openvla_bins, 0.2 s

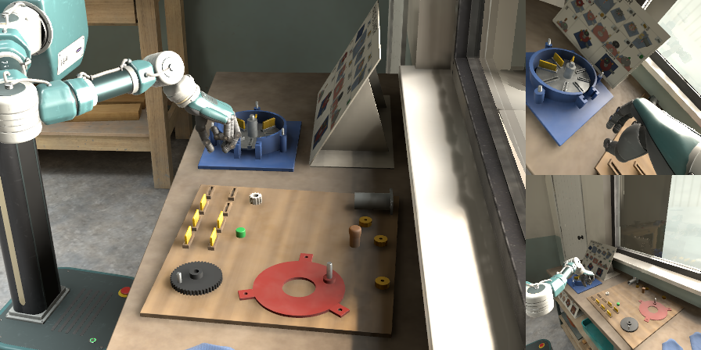R -99 -64 1852, 4 88 47, 98 -11 13, 16, tips 15 31 124, 24 62 125, 6 62 125, -10 40 66, -22 39 59. Base. Camera 906, -3 -88 -47

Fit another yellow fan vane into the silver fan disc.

121 150 98 129 147 138 40 128 128 128 128 128 128 128 128 128 128 128 128 128 128 128 128 128 128
